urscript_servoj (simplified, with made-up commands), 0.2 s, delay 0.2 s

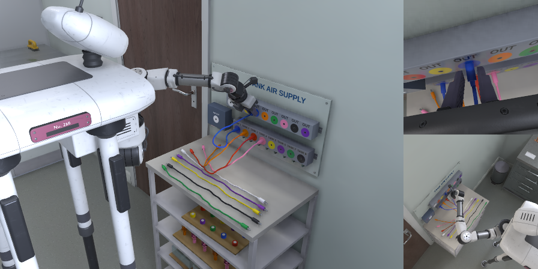R joints -55 107 84 108 -73 -67 -60, 852 -9 272, 66 0 -75, -1 -100 0, 22. Torso joints 658. Base. Camera -256 -932 924, 59 66 -47, 75 -66 0
servoj([-0.9634, 1.8716, 1.4676, 1.8826, -1.2781, -1.1708, -1.0552])
rq_move(204)
set_torso([0.658])
set_base([0.000, 0.000, 0.0000])

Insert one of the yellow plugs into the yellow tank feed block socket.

servoj([-1.0726, 1.9051, 1.3543, 2.0158, -1.4008, -1.1791, -0.9691])
set_base([0.000, 0.000, 0.0001])
